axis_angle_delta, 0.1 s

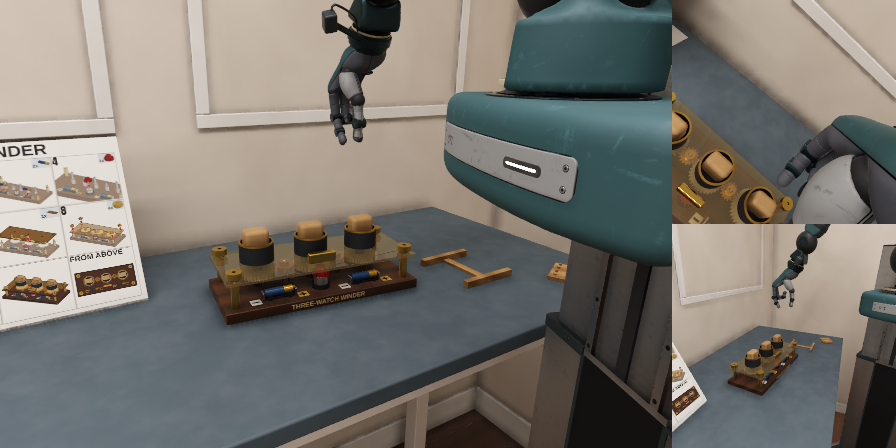R 187 -379 283, -6 20 -98, 27 -94 -21, 24, tips 15 20 124, 15 74 125, 6 43 74. Base. Camera 325 404 385, -14 -94 -31, -99 15 1

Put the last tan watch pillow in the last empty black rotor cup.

done
